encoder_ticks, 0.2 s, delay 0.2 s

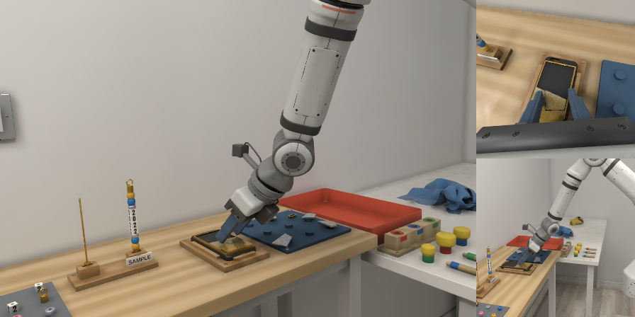R joints -17 44 110 -53 -19 -147, 649 241 43, 49 43 -76, 65 -76 0, 41. Torso joints 544. Camera -109 401 320, 96 -23 -17, -24 -97 -5
1855,2543,3302,1442,1828,380,41,544

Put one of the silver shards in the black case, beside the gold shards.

1908,2536,3278,1300,1781,462,50,544
